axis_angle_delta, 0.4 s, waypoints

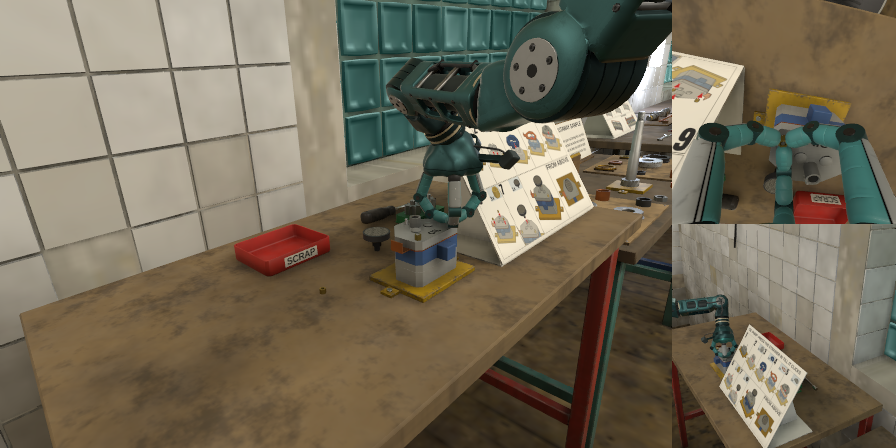R 517 -170 90, 0 0 -100, 23 97 0, 9, tips 0 -13 135, 10 6 134, -11 7 135. Base. Camera 70 353 346, 79 -51 -34, -56 -82 -8

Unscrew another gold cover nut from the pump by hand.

position: 0.1 -0.1 -0.1; rotation: 0.00 0.00 -1.00 50.4; gripper: 1.1; thumb: 0.0 0.0 0.1; index: 0.1 0.0 0.2; middle: -0.2 0.1 0.0
base: 0.0 0.0 0.0
